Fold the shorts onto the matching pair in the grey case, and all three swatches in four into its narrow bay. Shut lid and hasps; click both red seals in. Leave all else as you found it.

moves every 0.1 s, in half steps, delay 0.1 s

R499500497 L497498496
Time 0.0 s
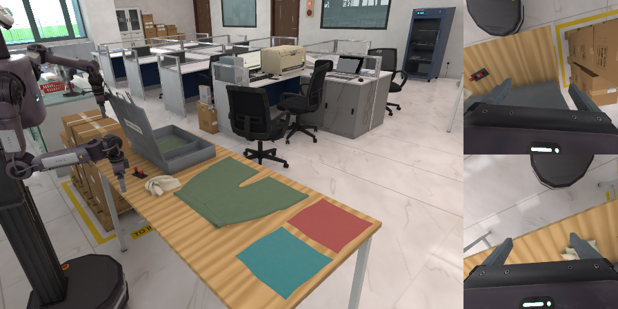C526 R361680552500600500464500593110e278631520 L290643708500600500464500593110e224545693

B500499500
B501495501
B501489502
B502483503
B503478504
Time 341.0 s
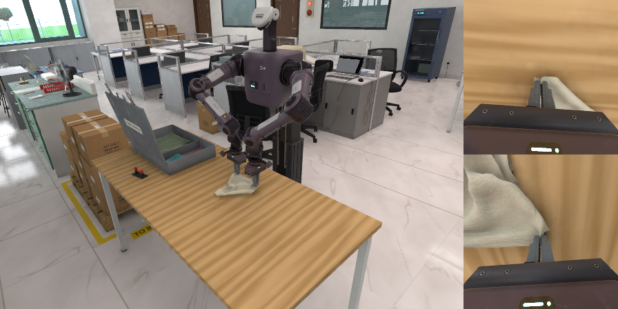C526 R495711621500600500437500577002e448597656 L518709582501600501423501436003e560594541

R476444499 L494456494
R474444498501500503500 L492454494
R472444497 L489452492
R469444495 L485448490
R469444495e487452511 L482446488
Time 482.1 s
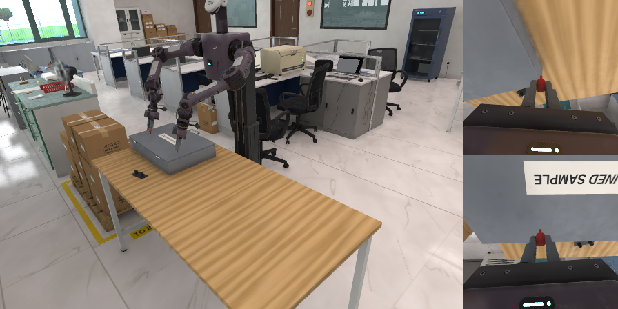C526 R353677718475594475570499428016e374569798 L410677639467594492524501403016e499579623

L502498501e520554517
Le517550518
Le514548521
Le515548524
Le513548527
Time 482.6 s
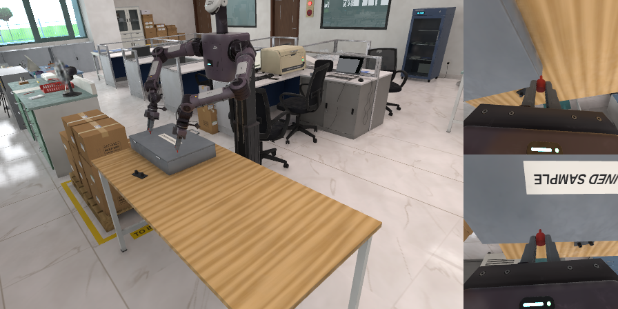C526 R353677718475594475570499428016e374569798 L410677639467594492524501403016e505593627

Le509546530
L502498501e508546532
Le506546535
Le504546539
Le503546540
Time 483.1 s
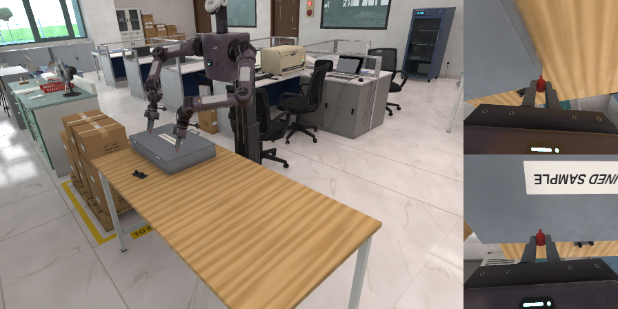C526 R353677718475594475570499428016e374569798 L410677639467594492524501403016e510606635

Le502544544
Le498542546
Le497540548
Le495538552
Le492534553
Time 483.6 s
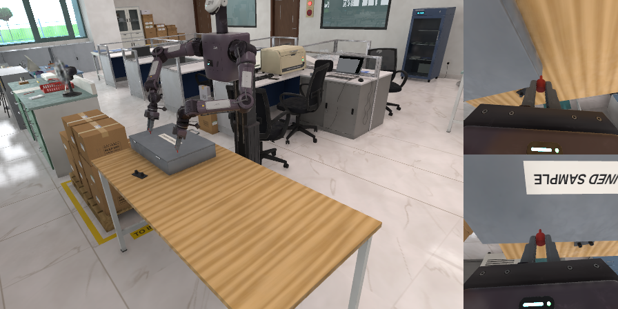C526 R353677718475594475570499428016e374569798 L410677639466594493524501403016e511618648

R507498508 L506498510e498526542
R513498518502502501500 L512498524497496501500
R523498530 L518498539497494501500
R529498540500502500500 L523498551500492500500
R530496545500502500500 L524498558500492500500
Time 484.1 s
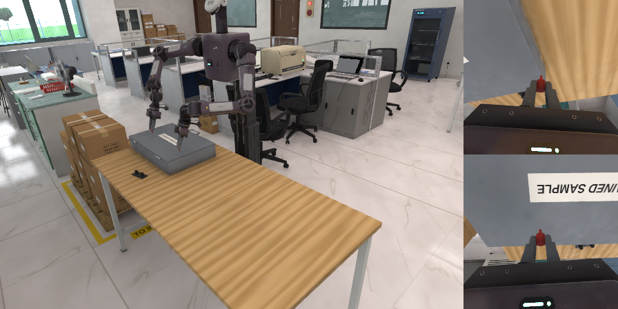C526 R357677723475594476569500428016e375568801 L413677646467594490527500404016e513624658

R530496545500502500500 L523500560500492500500
R531498544500502500500 L524500558500490500500
R532500542500502500500 L526500557500490500500
R532500542500502500500 L526500557500492500500
R532498542500502500500 L527500555500492500500
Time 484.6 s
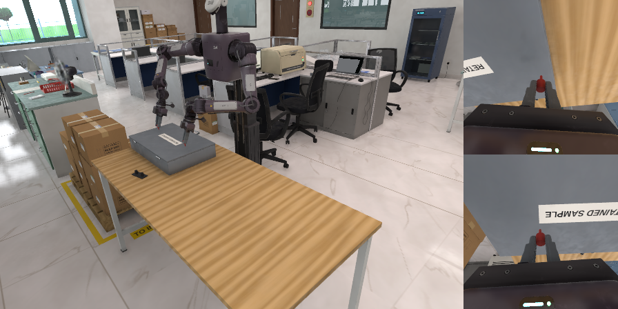C526 R365677735475594477567500426016e379567813 L419677662468594487536500407016e520628665

R532498542500502500500 L527500555500492500500
R534498543 L527500555500492500500
R535498541502502501500 L529500556500492500500
R533498540 L529498556500490500500
R535500541500502500500 L529500556502490501500
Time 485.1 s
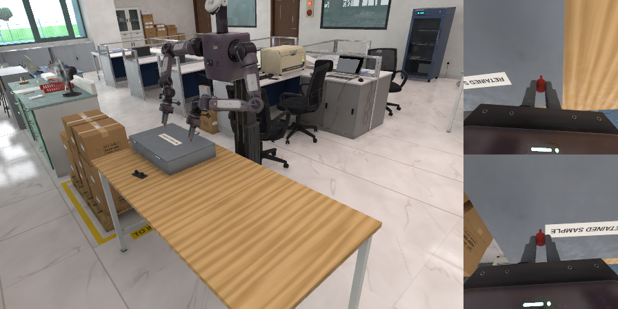C526 R373677747474594478566501425016e385566824 L427677677469594485543499410016e527628666

R534500543 L529502556502492501500
R532502542500502500500 L529504556500492500500
R533504540500502500500 L529504556500492500500
R536504539500502500500 L530504554500492500500
R536506539500502500500 L530504554500490500500
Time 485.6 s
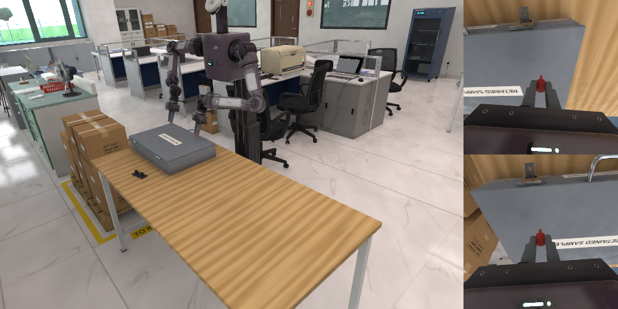C526 R382678759474594478565500424016e393564833 L434678693471594482551500414016e528625661

R536506539500502500500 L530506554500490500500
R537508540500502500500 L533508554500492500500
R541510538500502500500 L535510550502492501500
R543512539 L537514549502490501500
R540520535 L536520547500490500500
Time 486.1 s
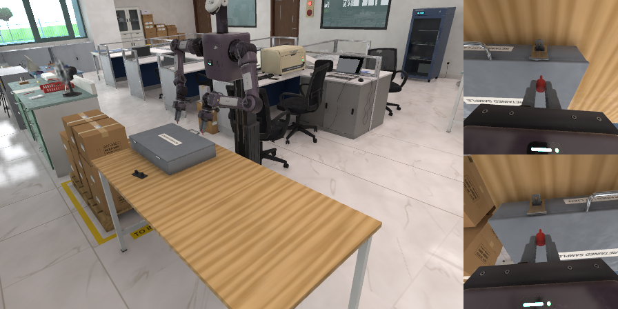C526 R392681769474594479563500422016e399561839 L443680708472594480559500419016e522623656

R539528530 L532530537501492498500
R526540519 L522540523501494498500
R512550507 L509550509
R503550499e475538471 L501550498
R499544497e483536477 L500544496
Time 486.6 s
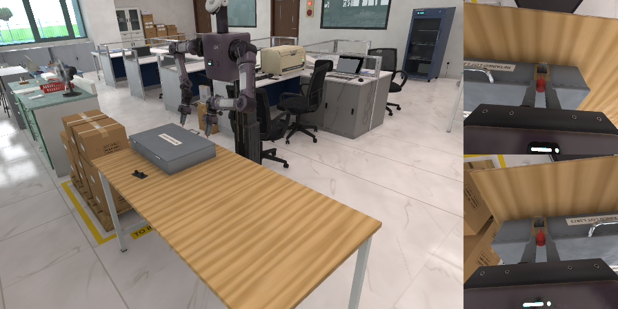C526 R398691775473594479563500423016e396565836 L448691714474594478563499423016e513622654

R503528499e491524486 L503528499
L504510500
hold
hold
hold
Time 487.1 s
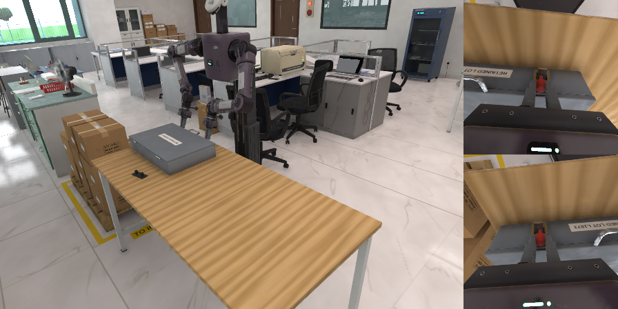C526 R398696775474594479563500422016e393570833 L448696714474594478563500422016e510621653

hold
hold
R501500498 L504500497
hold
L503500499
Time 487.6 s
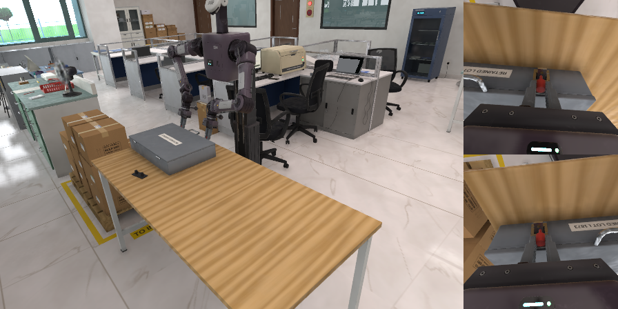C526 R398697774474594479563500422016e393570832 L448696714474594478563500422016e510621653

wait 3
R503498504 L504500500
R503498506 L504502500
R503500506 L504502500
L504502500501500503500
R504502502
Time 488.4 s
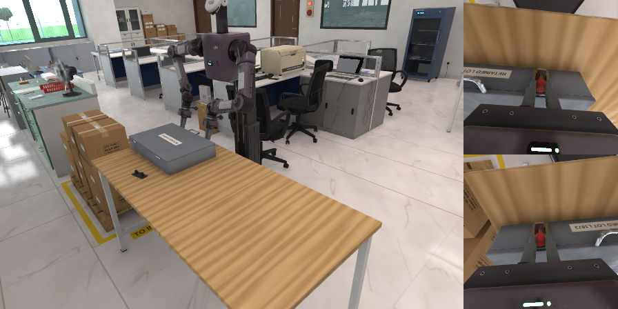C526 R398697775474594479563500422016e394570833 L448697714474594478563500422016e510621653

L503502499
R502502501 L504504500
R502502501 L502504501
R503504499 L502504501
R503504499 L503504499
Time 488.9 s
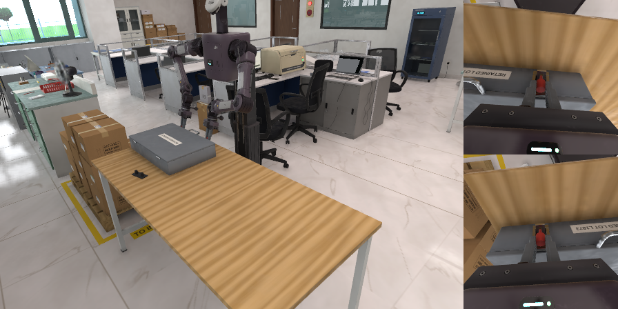C526 R398697776474594479563500422016e393570832 L448698714473594479563500422016e509621652

R502502501 L503504499e492500502
R502502501 Le492500502
R503504499 L502502501
R503504499 L502504501
R504502500 L503504499
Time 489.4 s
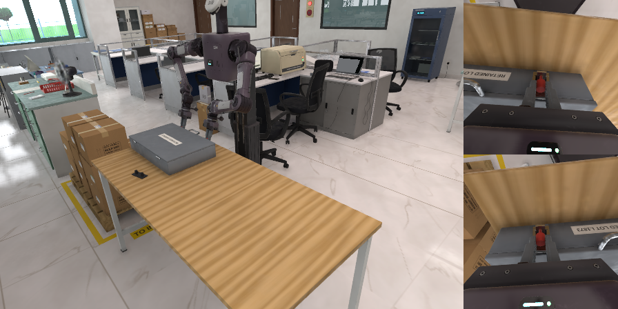C526 R398699776474594479563500422016e393571832 L448699714473594479563500422016e507620652

R504502500 L504504500
L504502500
R504500502500500500500
hold
hold
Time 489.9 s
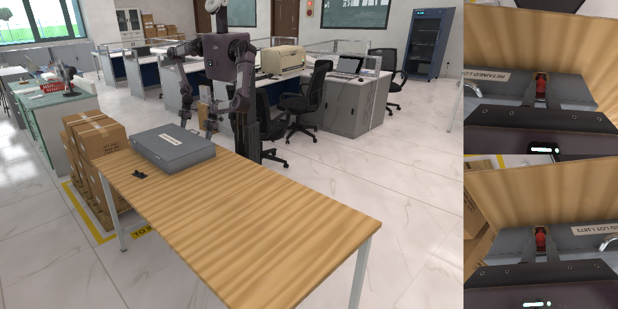C526 R398699775473594478563500422016e393572831 L448700714473594478563501422016e507620652

R504500502
R504502502 L504502502
R504504502 L504504500
R505504503 L506504501
R506504501 L506504501
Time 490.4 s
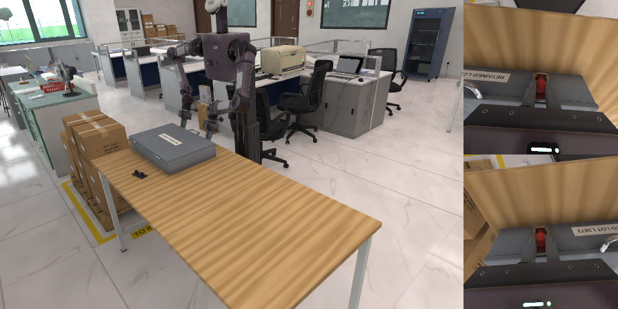C526 R398700775473594478563500422016e393572831 L448700714473594478563501422016e506620652

R506504501 L505504503
R506504501 L505504503
R506504501 L505504503
R506504501 L505506503
R506504501 L505506503
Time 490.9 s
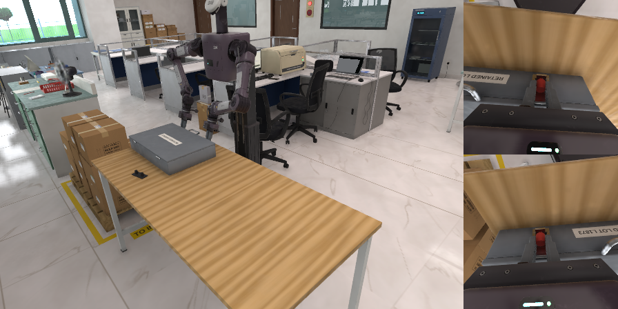C526 R398701775473594478563500422016e392574830 L448702714472594478563500423016e506620652

R505504503 L506504501
R505504503 L506504501
R505504503 L506506501
R506504501 L505506503
R506504501 L505504503
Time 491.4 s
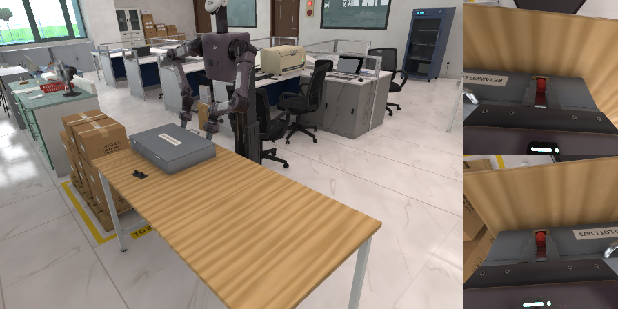C526 R398703775473594478563500422016e392575830 L448703714472594478563501422016e505620652

R505504503 L505504503
hold
L505506503501500498500
hold
R502498501500500500500 L502500501500500500500
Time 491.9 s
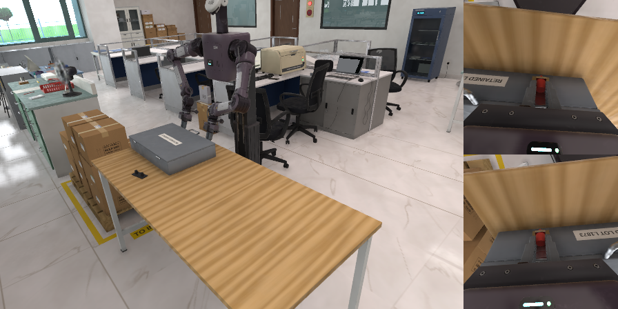C526 R398703775473594478563500422016e392575829 L448703714473594478563500423016e505620653

R504498502 L504500502
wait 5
R505500503 L505506503
L505512503
L505514503
L506516501
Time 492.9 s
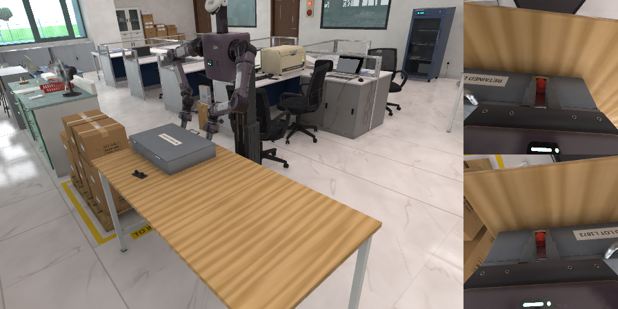C526 R398703775473594478563500422016e392575829 L448703714472593477564500423016e504620653

L505516503
hold
L505518503
hold
hold
L505516503
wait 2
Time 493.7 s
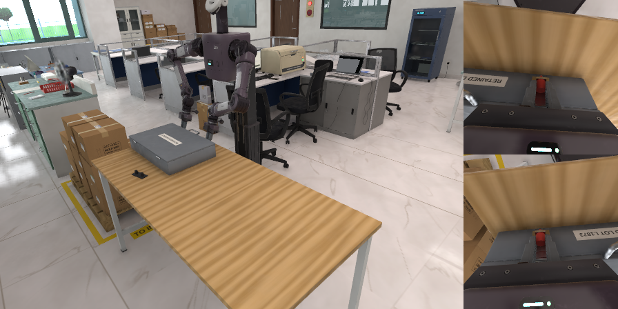C526 R398703775472594478563500422016e392575829 L448704713472593477564500423016e504620653

L505516503
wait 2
L505516503
R505506503
R505510503
R505510503
R505510503
R505512503 L505516503
hold
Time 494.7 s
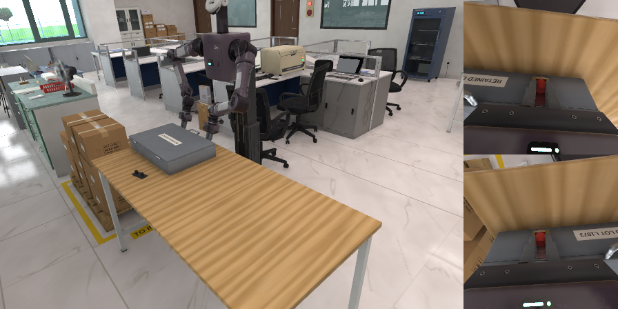C526 R398703775472593478563500422016e392575829 L448704714472593477564500423016e504620653

R507514504
hold
hold
hold
hold
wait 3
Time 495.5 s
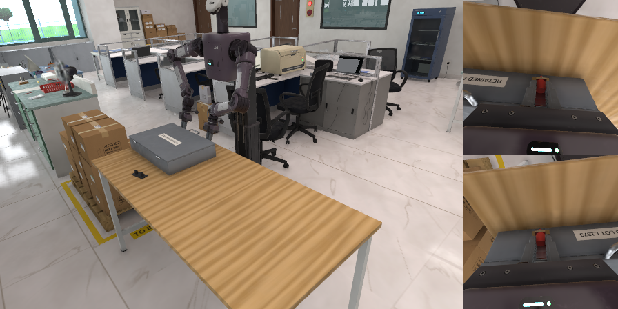C526 R398703775472593478563500422016e392576829 L448704714472593477564500423016e504620653

hold
R505512503 L505514503
R505510503
R505508503 L505510503
R505506503
R505504503 L505508503
R505502503 L505506503
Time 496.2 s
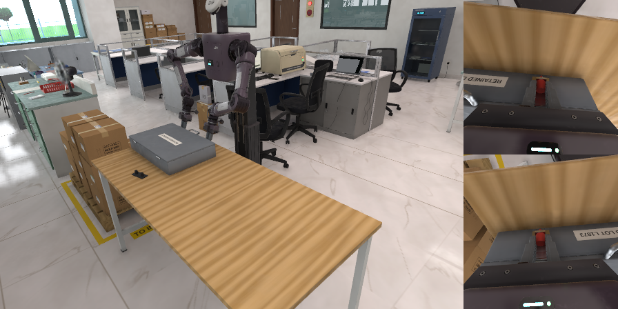C526 R397703775472594478563500422016e392575829 L448704714472593477564500423016e504620653

R505500503 L505504503
L505502503
R505498503
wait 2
L505500503
L505498503
R505496503
L505496503
hold
L505496503501500498500
hold
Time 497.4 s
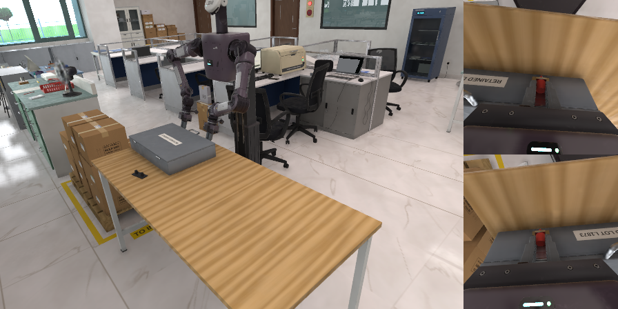C526 R397703775473594478563500422016e392575829 L448704714472593478563500423016e504620653

hold
hold
R505498503503500499518 L505498503501500498518
hold
R505498503500500500500
hold
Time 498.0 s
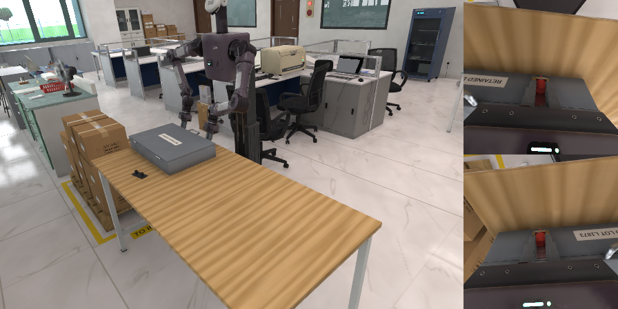C526 R398703775473594479563500422020e392575829 L448704714473594478563500423023e505620653

R503500499
hold
hold
hold
hold
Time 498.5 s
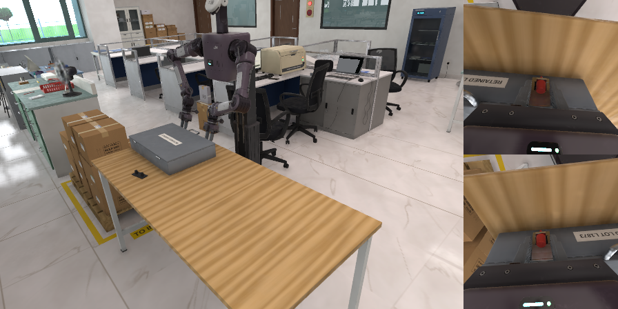C526 R398704776473594478563500422034e392575829 L448704714473594478564500423034e506621653

hold
R506486501500500500503 L505488503500500500503
R509474505500500500507 L508474506500502500507
R510462507 L512462507
R512454507501498498514 L514456503502502501514
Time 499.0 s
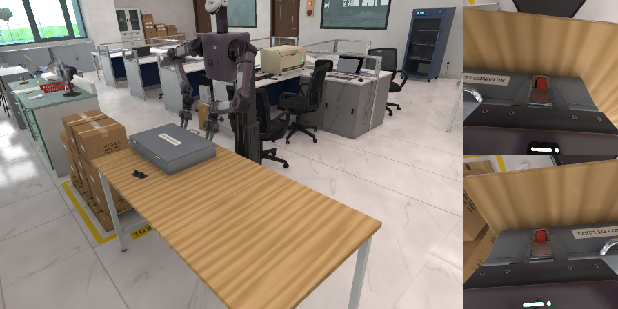C526 R399700776473594478563500422034e393573831 L449700715474594478563500422034e507621653

R512452507504496497500 L518454500503506499500
R511454506504496497507 L522456493503508495507
R508456506505496496500 L525456486503510495500
R510458507505494496508 L527456483505510496508
R509458505505494496500 L525458482505510496500
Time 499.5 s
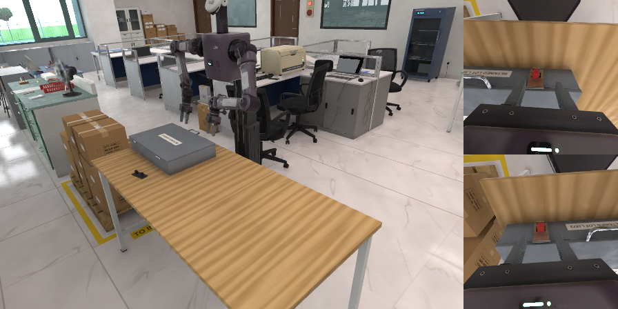C526 R401687778477595481566500425062e398562838 L455687713475595483557500418062e518620651

R507458504503496495506 L526460480503512495506
R505460503503496495500 L526460480503512495500
R507462504505496496507 L527462478503512495507
R505462503505496496500 L526462477502514496500
R504464502505496496504 L525464475502514496504
